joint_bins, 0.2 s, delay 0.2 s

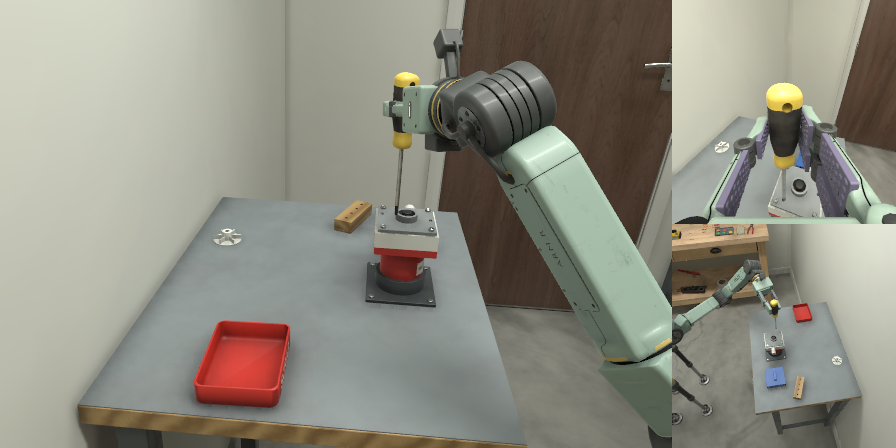R joints -34 84 41 86 63 70 26, 774 -200 305, 14 -96 -23, -99 -14 0, 32. Torso joints 488. Base. Camera 942 513 473, -10 -90 -43, -100 9 4

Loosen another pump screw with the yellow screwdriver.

152 146 127 68 113 170 161 0 128 128 128 128
